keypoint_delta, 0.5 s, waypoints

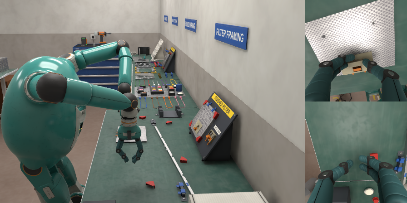R -90 561 1020, 0 100 0, 100 0 8, 13, tips 0 -15 146, 12 14 146, -12 15 146. L -153 638 1494, -1 100 3, -23 2 -97, 26, tips 0 24 145, 12 -11 143, -12 -27 147. Base. Camera 676, 0 30 95, 100 0 0

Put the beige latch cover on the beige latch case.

R500500500496500500505500500t500500500i500500500m500500500 L500511500504500513498501486t500491498i500498501m500515496 B500500500
